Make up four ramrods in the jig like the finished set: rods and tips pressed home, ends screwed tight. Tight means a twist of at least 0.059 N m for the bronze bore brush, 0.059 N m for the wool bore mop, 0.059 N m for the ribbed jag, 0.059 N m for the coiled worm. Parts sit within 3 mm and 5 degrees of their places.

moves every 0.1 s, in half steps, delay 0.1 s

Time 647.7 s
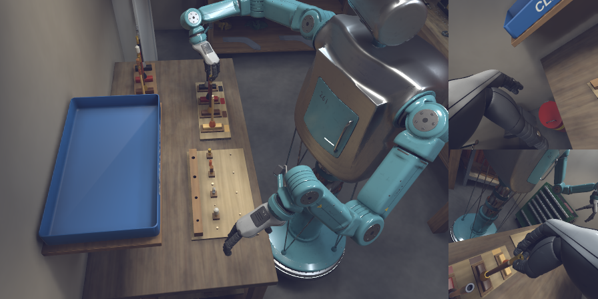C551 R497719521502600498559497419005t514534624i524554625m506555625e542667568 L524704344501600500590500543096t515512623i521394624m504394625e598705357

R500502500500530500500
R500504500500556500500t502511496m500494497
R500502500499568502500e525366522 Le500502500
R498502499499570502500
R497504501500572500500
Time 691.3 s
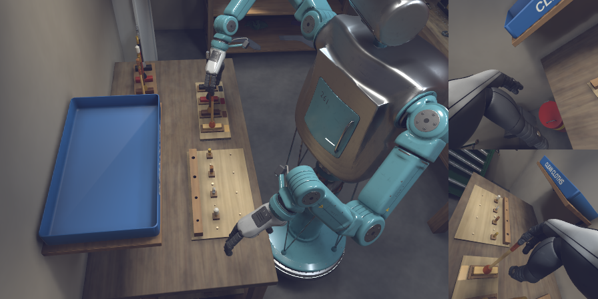C551 R500718505498600496455495411039t515521624i525579626m507572625e553635573 L525703344500600500590500543096t515512623i521394624m504394625e598705357

hold
hold
R505526512i500507503
Ri501510504
Ri501513504
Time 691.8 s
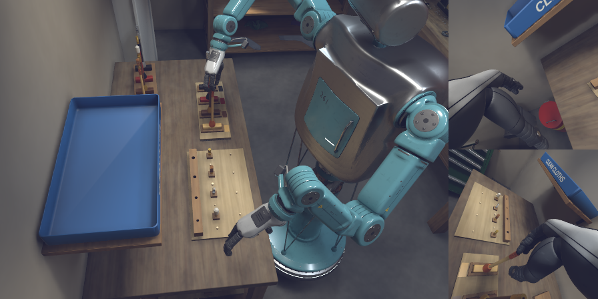C551 R500719506499600498454497411030t515521624i521561622m507572625e552634573 L525703344500600500590500543096t515512623i521394624m504394625e598705357

R504522509i502515504
R504518509i502516504
R503516508i503515504
R501512507i503512502
R499510506
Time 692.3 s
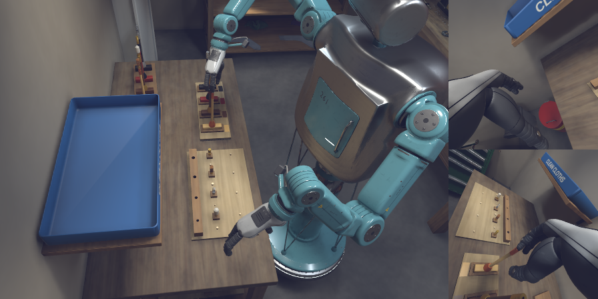C551 R500718506499600498455498411036t515521624i523572626m507572625e553634573 L525703344500600500590500543096t515512623i521394624m504394625e598705357

R498508504
R498506504i500502500
R498504504i499500500
R498502504i498498500
Ri498497500
